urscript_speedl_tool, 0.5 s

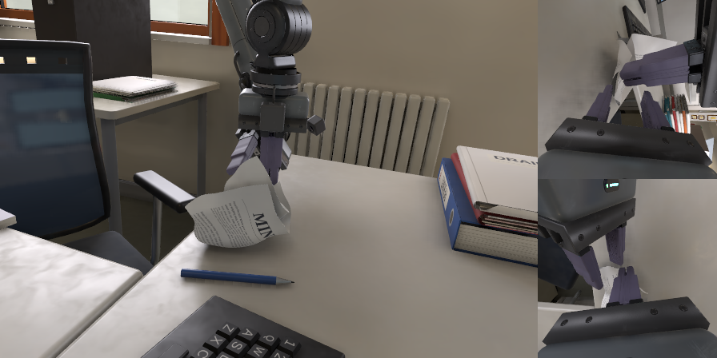R 17 214 570, 2 100 0, 100 -2 -5, 1. L -16 233 587, -24 37 -90, -57 -80 -18, 51. Base. Camera 291, 3 36 93, 100 -7 0

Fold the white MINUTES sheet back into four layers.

speedl(in_tool([0.000, 0.000, 0.000, 0.00, 0.00, 0.00]), a=5) # right
rq_move(255) # right
speedl(in_tool([-0.008, 0.002, 0.015, 0.00, -0.01, 0.22]), a=5) # left
rq_move(117) # left
set_base([0.000, 0.000, 0.000])
